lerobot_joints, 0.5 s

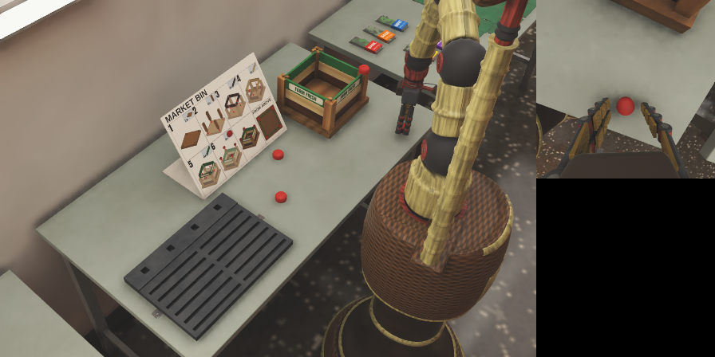R joints 62 20 43 94 1 23 -79, 264 -444 853, 0 0 -100, 27 -96 0, 62. Torso joints 290. Base. Camera -118 1140 2306, 34 -57 -75, -86 -50 0
{"j1.pos": 62.5, "j2.pos": 20.1, "j3.pos": 42.9, "j4.pos": 93.6, "j5.pos": 0.6, "j6.pos": 22.8, "j7.pos": -78.7, "grip.pos": 47, "t1.pos": 290.0, "forward.pos": 0.0, "left.pos": 0.0, "turn_left.pos": 0.0}

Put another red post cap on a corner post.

{"j1.pos": 62.5, "j2.pos": 20.8, "j3.pos": 43.2, "j4.pos": 93.3, "j5.pos": 0.6, "j6.pos": 22.2, "j7.pos": -78.7, "grip.pos": 18, "t1.pos": 290.0, "forward.pos": 0.1, "left.pos": 0.0, "turn_left.pos": 0.0}
